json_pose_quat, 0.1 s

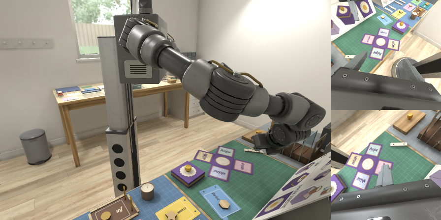R 541 -257 123, -9 68 -72, 99 13 1, 0. L 427 -3 178, -13 -75 -65, -95 28 -12, 100. Base. Camera 242 -913 524, -11 93 -35, 99 11 -1
{"right": {"position": [0.541, -0.257, 0.123], "rotation": [0.277, -0.610, -0.700, -0.247], "gripper": 0.000}, "left": {"position": [0.427, -0.003, 0.178], "rotation": [0.298, 0.526, -0.741, 0.293], "gripper": 0.100}, "base": [0.000, 0.000, 0.000]}

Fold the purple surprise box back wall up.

{"right": {"position": [0.558, -0.252, 0.075], "rotation": [0.267, -0.605, -0.714, -0.228]}, "left": {"position": [0.440, -0.038, 0.136], "rotation": [0.299, 0.530, -0.747, 0.267]}}
